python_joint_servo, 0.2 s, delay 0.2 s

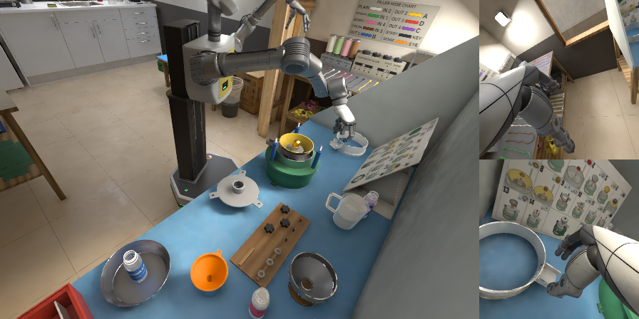R joints 108 26 -118 83 84 -72 129, 756 -72 872, 0 0 -100, 65 -76 0, 57, tips 13 14 134, 25 87 136, 7 87 135, -11 43 71. L joints -28 93 76 115 102 -98 25, 385 556 1196, 0 0 -100, -100 0 0, 104, tips 9 10 133, 25 -112 135, 7 -113 135, -11 -113 131. Torso joints 612. Base. Camera 518 -1115 1464, -19 74 -65, 95 30 7
right.servo_j([1.882, 0.447, -2.058, 1.456, 1.467, -1.257, 2.250])
right.gripper.move(0.057)
right.move_thumb(0.013, 0.014, 0.134)
right.move_index(0.025, 0.087, 0.136)
right.move_middle(0.007, 0.087, 0.135)
right.move_ring(-0.011, 0.043, 0.071)
left.servo_j([-0.481, 1.624, 1.332, 2.015, 1.788, -1.713, 0.432])
left.gripper.move(0.104)
left.move_thumb(0.009, 0.010, 0.133)
left.move_index(0.025, -0.112, 0.135)
left.move_middle(0.007, -0.113, 0.135)
left.move_ring(-0.011, -0.113, 0.131)
torso.move(0.612)
base.move(0.000, 0.000, 0.000)

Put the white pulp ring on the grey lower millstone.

right.servo_j([1.874, 0.444, -2.058, 1.454, 1.463, -1.253, 2.258])
right.gripper.move(0.056)
left.servo_j([-0.481, 1.625, 1.332, 2.015, 1.788, -1.713, 0.432])
